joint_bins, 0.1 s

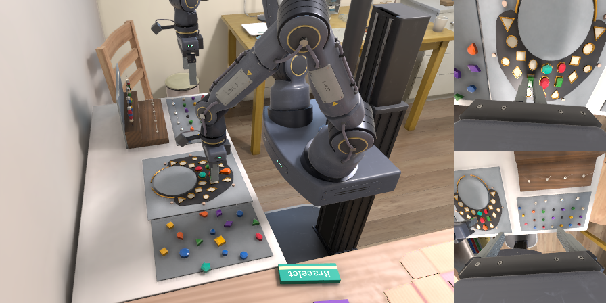R joints -12 12 6 99 -21 77 24, 408 -179 1034, 0 0 -100, 0 -100 0, 110. L joints -21 36 -1 114 -29 41 43, 396 91 835, 0 0 -100, -1 -100 0, 11. Torso joints 463. Camera 555 830 1497, -21 -77 -61, -97 26 0

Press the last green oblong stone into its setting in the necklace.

128 128 128 128 128 128 128 255 128 129 127 129 127 126 128 1 128
